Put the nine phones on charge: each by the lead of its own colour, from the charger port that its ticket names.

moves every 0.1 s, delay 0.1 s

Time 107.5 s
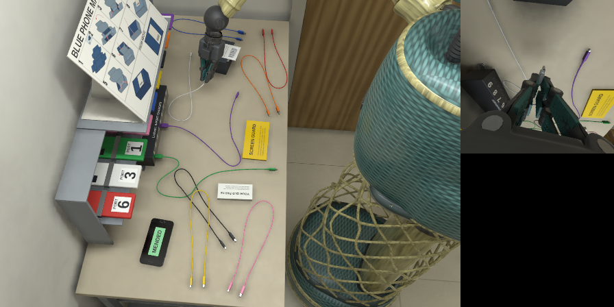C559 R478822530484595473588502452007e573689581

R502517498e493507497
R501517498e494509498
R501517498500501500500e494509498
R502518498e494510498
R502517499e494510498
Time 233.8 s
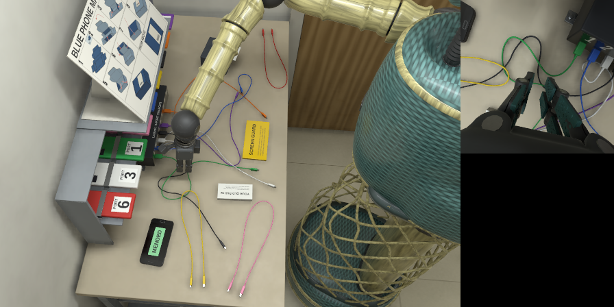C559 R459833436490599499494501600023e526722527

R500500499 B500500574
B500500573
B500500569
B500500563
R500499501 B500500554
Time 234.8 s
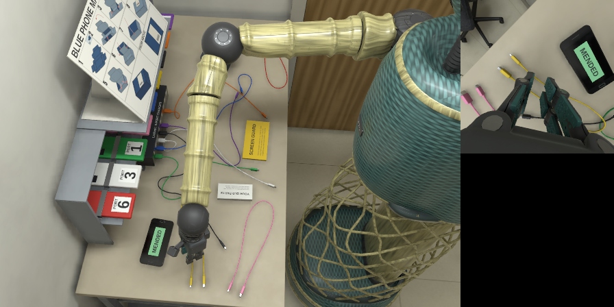C559 R469833362491599495454500589023e493722472

hold
hold
hold
hold
R500501499
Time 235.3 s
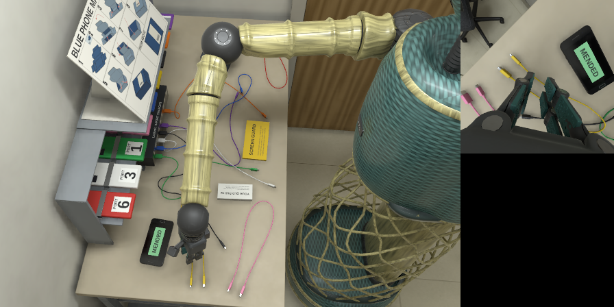C559 R469833362491599495454501589023e493722472

R500502497499499501500
R501504495497498502500
R502505493496497503500
R502506491496497503500
R502507488495496504500
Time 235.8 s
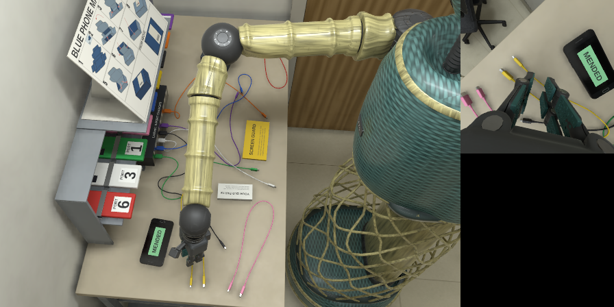C559 R470834360489599491451502587023e493724472

R504509485493495504500
R506509483492494505500
R507509481491493505500e500515502
R509508479490492505500e501516503
R510506477489492506500e500515503
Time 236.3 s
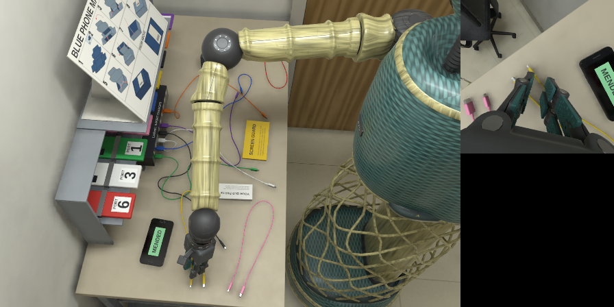C559 R472839352483596477442509581023e493729472

R511503474487492506500e501513501
R515503472486491506500e501517503
R514496470485490506500e501513502
R516495469484490505500e501515502
R513488468483490505500e501511502
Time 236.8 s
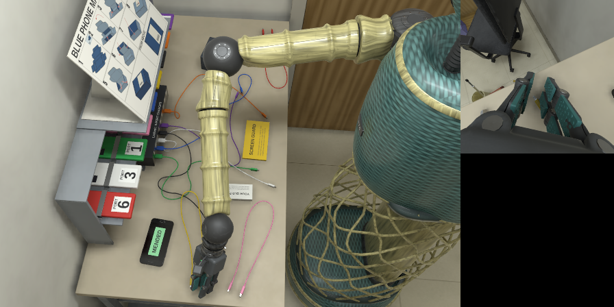C559 R479841337479585452428520567023e494737472

R513484468482490504500e501511502
R512477469481490504500e501510503
R511472471481490503500e501509504
R510469473481490502500e501509505
R509467476482490501500e501509504
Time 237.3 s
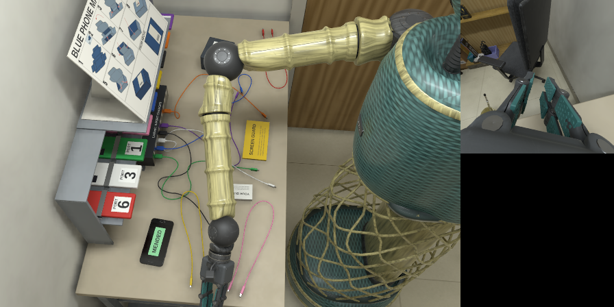C559 R485831320485563424416533543023e494741472

R510465479483488501500e501508505
R512466483485487500500e501507505
R515469488487486500500e501506505
R517472492489485500500e500503502
R520476496491482500500e501504504
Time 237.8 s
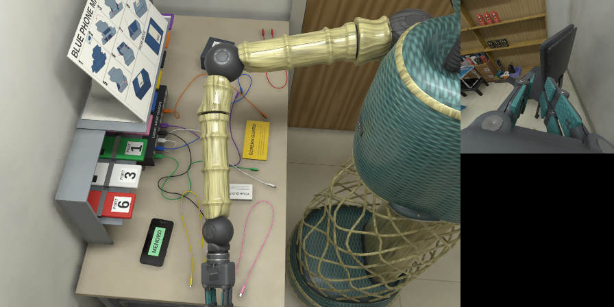C559 R492813310503538408409540514023e495744474

R521482501495482500500e501506503
R521488505498482500500e500503501
R520493508501482501500e500502500
R517497510504483502500e500500499
R515502513507484503500e500499498
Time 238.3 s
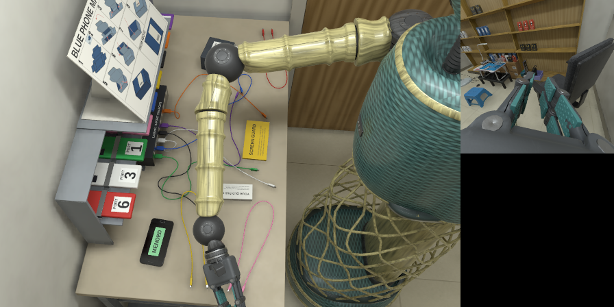C559 R503804311534532411410540480023e495745475

R512507516510485504500e500499498
R508510519512487505500e500500499
R503513520513488505500e500500498
R498515522515490506500e500499498
R494516523516492507500e500498498
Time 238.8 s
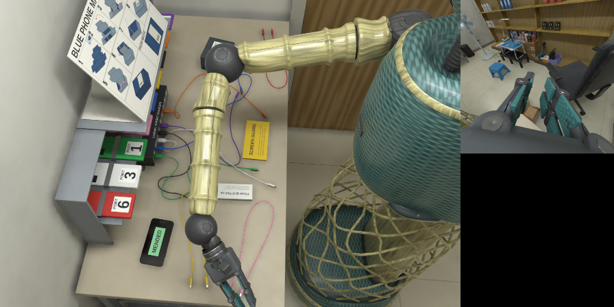C559 R509809320552550431415538464023e495745474

R489516523517494508500e500497498
R485516524518495509500e499495495
R482515524518497510500e499495495
R479513523518499510500e500498497
R478511522517501511500e500498497
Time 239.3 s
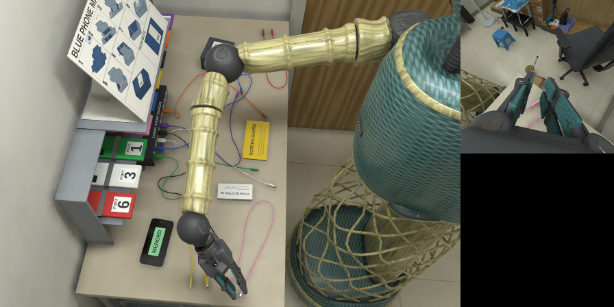C559 R502818333548576456413536467023e495744474

R478510521516502511500e500499497
R479506519514503511500e500499498
R481505518513503511500e500499498
R482503516512504511500e500500498
R484501513511504510500e500501496
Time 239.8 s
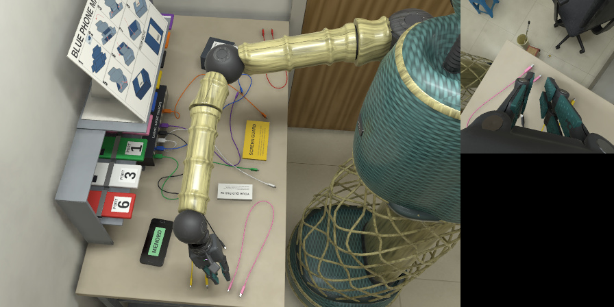C559 R490823345530593479405525480023e495744473

R485500510509504509500e500501495
R487499509508504509500e500500496
R489498508507504509500e500500496
R491498506506504508500e501503498
R492498505504504507500e500502498
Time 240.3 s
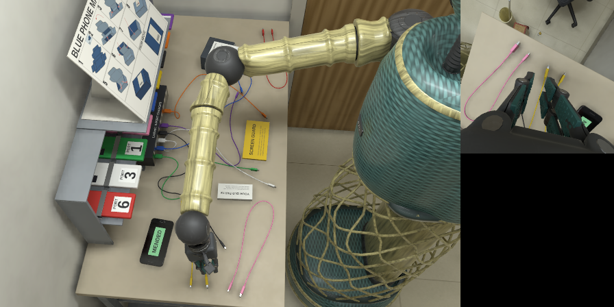C559 R482823351512599493401511491023e495745472

R493498504503503506500e500501499
R494498503503502504500e500500497
R496498502503502503500e500500497
R497499501502501503500e500501498
R499499501
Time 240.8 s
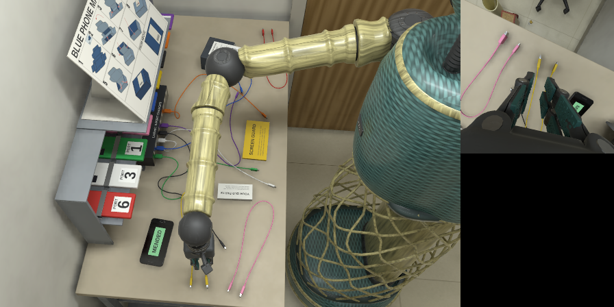C559 R478822353502600499400502497023e495746471

hold
hold
hold
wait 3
R500500499
hold
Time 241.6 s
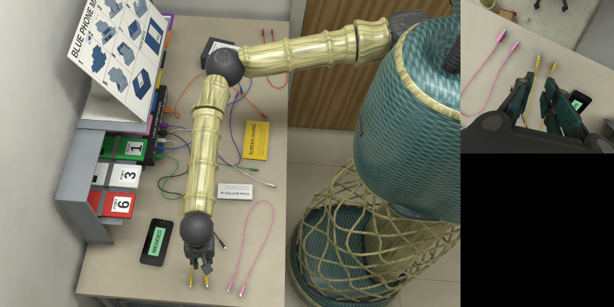C559 R478822353500600500400500497023e495746471

hold
hold
R501503500500501500540
R500507500500501500540
R500514500500500500540
R500519500500500501527
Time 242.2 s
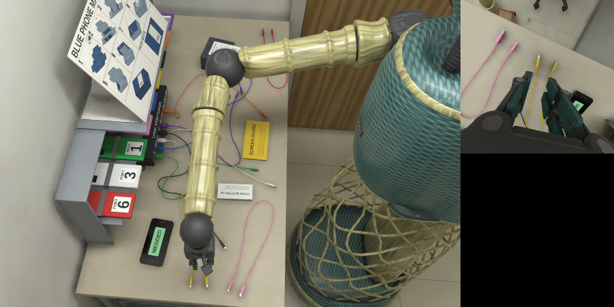C559 R478823353500600500400500498039e495746471

R500523500
R500523500e504512497
R500519500e504512497
R500514500e503509499
R501508500
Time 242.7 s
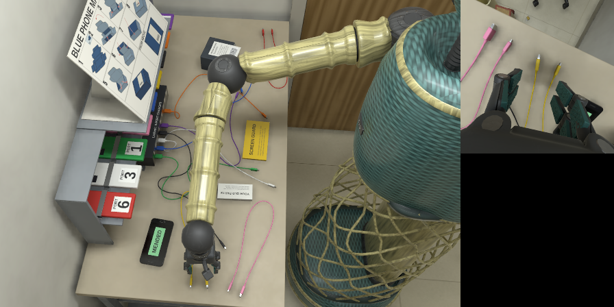C559 R478835353500600500400500498066e497751469

R500502500
hold
hold
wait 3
R501501500500499501460
R502502500500499504460
